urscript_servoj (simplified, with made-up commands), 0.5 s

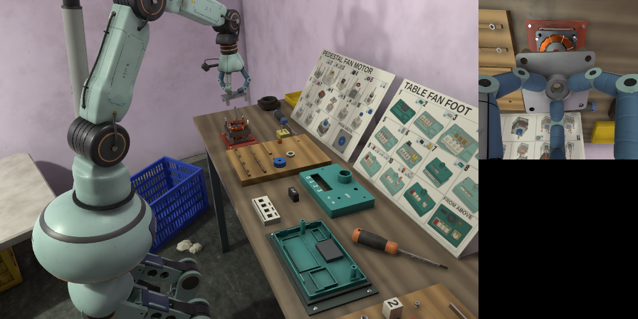R joints -35 18 90 -7 64 -23, 409 281 183, 0 0 -100, 49 87 0, 28, tips 0 -23 132, 19 10 132, -19 9 132. Torso joints 190. Base. Camera 107 -934 633, 20 84 -50, 95 -29 -9
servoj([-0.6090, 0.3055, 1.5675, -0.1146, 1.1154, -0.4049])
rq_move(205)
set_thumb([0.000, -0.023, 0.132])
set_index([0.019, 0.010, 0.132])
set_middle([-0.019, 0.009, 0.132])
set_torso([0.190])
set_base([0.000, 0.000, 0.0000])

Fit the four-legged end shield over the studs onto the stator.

servoj([-0.5978, 0.3329, 1.6253, -0.1183, 1.0288, -0.4053])
rq_move(231)
set_thumb([0.000, -0.010, 0.123])
set_index([0.005, -0.001, 0.121])
set_middle([-0.006, -0.001, 0.122])
